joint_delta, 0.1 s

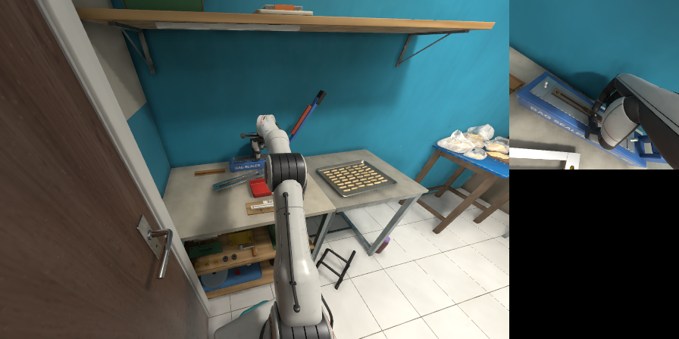R joints 20 44 55 -6 52 -26, 839 -242 866, 0 0 -100, 98 -20 -1, 3, tips 24 47 155, 26 79 157, 10 64 89, -14 60 80, -31 59 72. Torso joints 341. Camera 23 120 1423, 74 -32 -59, -40 -92 0

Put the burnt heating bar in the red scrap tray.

R501489486490528494497t501512494i502488494m500500500r500500500l501499500
